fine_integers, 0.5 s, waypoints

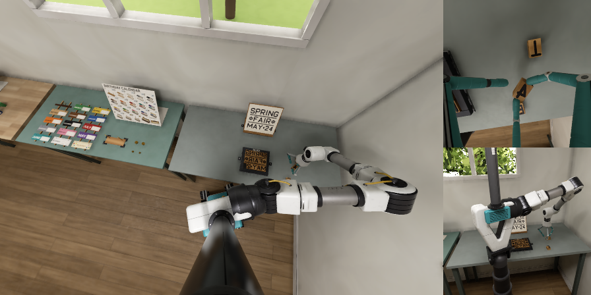R 166 -591 51, -1 -2 -100, -90 -43 2, 43, tips 0 -26 171, 25 13 172, -26 13 172. Base. Camera 29 -27 1121, 36 -8 -93, -24 -97 -1
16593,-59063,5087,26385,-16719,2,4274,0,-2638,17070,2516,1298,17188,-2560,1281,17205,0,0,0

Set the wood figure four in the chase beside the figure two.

21308,-42941,5084,28782,-12225,-163,2822,0,-2662,17071,2042,1200,17071,-2075,1178,17052,44,-114,1
